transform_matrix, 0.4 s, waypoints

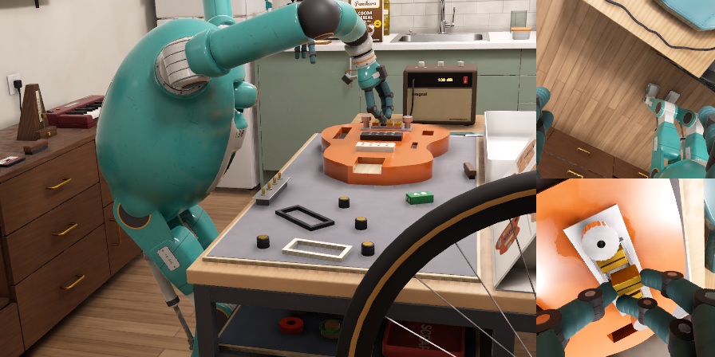R 524 19 950, 33 13 -94, 43 86 27, 8, tips 0 -16 145, 12 20 147, -12 -2 142. L 289 452 1054, 0 0 -100, 34 -94 0, 126, tips 0 75 145, 12 -74 147, -12 -74 147. Base. Camera 468 -1771 1324, -14 95 -29, 99 13 -4
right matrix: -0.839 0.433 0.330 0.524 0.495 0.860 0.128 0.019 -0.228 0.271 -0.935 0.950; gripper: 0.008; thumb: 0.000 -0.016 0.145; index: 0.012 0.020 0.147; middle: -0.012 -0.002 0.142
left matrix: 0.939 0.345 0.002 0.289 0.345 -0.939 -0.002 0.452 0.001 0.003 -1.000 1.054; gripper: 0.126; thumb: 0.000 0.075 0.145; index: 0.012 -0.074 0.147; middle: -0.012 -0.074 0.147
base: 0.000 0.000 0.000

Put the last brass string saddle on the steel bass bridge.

right matrix: -0.841 0.437 0.320 0.523 0.497 0.857 0.135 0.016 -0.215 0.273 -0.938 0.943; gripper: 0.000; thumb: 0.000 -0.006 0.141; index: 0.012 0.004 0.141; middle: -0.012 -0.003 0.142
left matrix: 0.939 0.343 0.003 0.289 0.343 -0.939 -0.003 0.452 0.002 0.003 -1.000 1.055
